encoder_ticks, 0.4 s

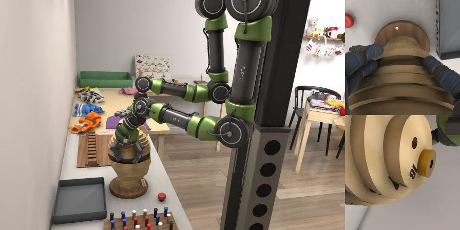R joints 4 -18 116 14 -89 -63, 427 -113 255, 43 72 -54, 25 48 84, 126, tips 0 -106 124, 12 102 129, -12 102 129. L joints -38 -7 102 -17 -59 -145, 411 -18 183, -2 -8 -100, 99 -16 -1, 53, tips 0 34 145, 12 -31 146, -12 -39 147. Torso joints 835. Base. Camera 414 1035 740, -15 -93 -33, -99 14 7
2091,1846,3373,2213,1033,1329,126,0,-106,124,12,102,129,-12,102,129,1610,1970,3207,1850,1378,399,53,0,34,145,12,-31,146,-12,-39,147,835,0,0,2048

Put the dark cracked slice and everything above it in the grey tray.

2092,1843,3393,2260,1020,1354,126,0,-92,134,12,102,129,-12,102,129,1602,1976,3242,1859,1347,402,37,0,32,145,12,-32,146,-12,-34,147,836,0,0,2048
